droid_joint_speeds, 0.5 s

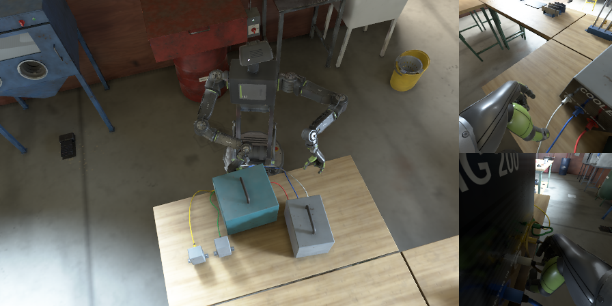R joints 74 15 -99 90 35 -97 164, 557 -65 48, 48 21 -85, 29 -95 -7, 16, tips 17 25 106, 17 69 107, 6 44 72, -10 40 66, -22 40 57. L joints 97 65 -92 104 62 -87 138, 542 373 214, 45 -30 -84, -8 -95 29, 49, tips 15 -3 125, 15 -91 126, 7 -44 74, -10 -40 66, -22 -39 59. Torso joints 473. Base. Camera 1520 112 2040, -50 -10 -86, -10 99 -6

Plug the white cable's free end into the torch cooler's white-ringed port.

[0.00, 0.00, 0.00, 0.00, 0.00, 0.00, 0.00, 0.84, 0.000, 0.003, 0.000, 0.000, 0.000, 0.000, 0.000, 0.000, 0.002, 0.000, 0.000, 0.000, 0.001, -0.002, 0.005, 0.00, 0.00, 0.00, 0.00, 0.00, 0.00, 0.00, 0.48, 0.000, 0.000, 0.000, 0.000, 0.000, 0.000, 0.000, 0.000, 0.000, 0.000, 0.000, 0.000, 0.000, 0.000, 0.000, 0.000, 0.000, 0.000, 0.000]
